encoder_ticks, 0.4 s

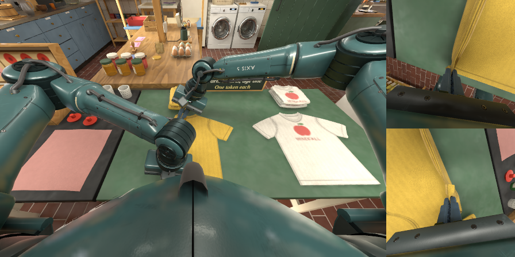R joints 101 17 -109 89 -69 53 -103, 468 49 92, 0 40 -92, 21 90 39, 3. L joints 90 19 -102 132 89 -95 115, 247 85 57, -1 26 -97, 2 -97 -26, 3. Torso joints 352. Base. Head 0 50. Camera 106 0 456, 64 0 -77, 0 -100 0
3193,2237,812,3064,1264,2653,879,3,3077,2261,893,3552,3059,969,3353,3,352,0,0,2048,2047,2616

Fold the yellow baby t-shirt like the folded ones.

3118,2335,813,3112,1254,2545,885,0,3063,2156,861,3467,3087,922,3379,4,352,0,0,2048,2048,2616
